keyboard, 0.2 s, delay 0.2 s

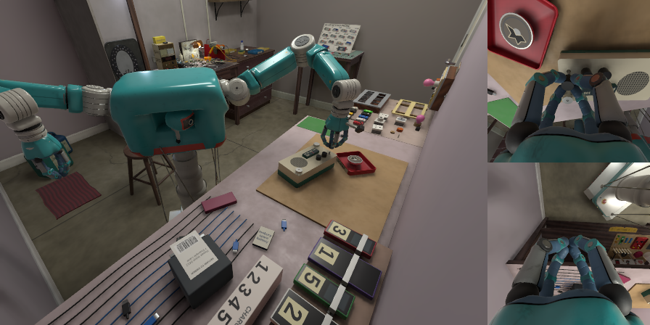R -561 421 520, 1 100 0, 99 -1 16, 5, tips 0 -9 124, 9 0 124, 0 9 123, -9 0 123. L 332 484 746, 0 100 0, -18 0 -98, 14, tips 0 13 122, 15 0 122, 0 -15 123, -13 0 122. Base. Camera 598, -1 60 80, 100 2 0

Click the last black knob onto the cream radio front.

R> x1 L> a1 f1 x14
